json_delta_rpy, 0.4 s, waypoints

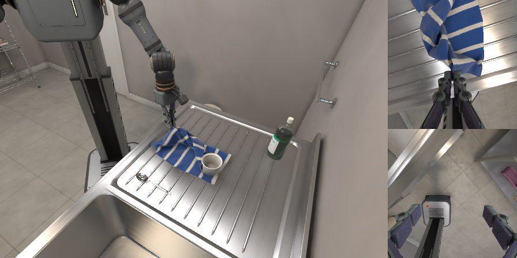R 642 -216 200, 0 0 -100, 0 -100 0, 106. L 468 332 94, 12 6 -99, 49 -87 0, 3. Camera 1059 226 601, -71 24 -67, 28 96 5

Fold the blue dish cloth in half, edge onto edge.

{"right": {"position": {"x": 0.0, "y": 0.1, "z": -0.1}}, "left": {"position": {"x": -3.2, "y": -15.5, "z": -28.5}, "rotation": {"roll": -1.4, "pitch": 2.3, "yaw": -1.3}, "grip": 0.00}}
